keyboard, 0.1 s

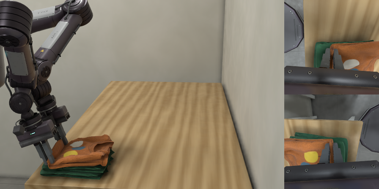R -304 537 1134, 34 94 -2, -94 34 4, 8. L -288 536 1280, 34 94 -2, 94 -34 -7, 7. Base. Camera 1393, 0 27 96, 100 1 0

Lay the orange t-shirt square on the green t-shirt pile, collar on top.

R> f1 x1 L> f1 x3
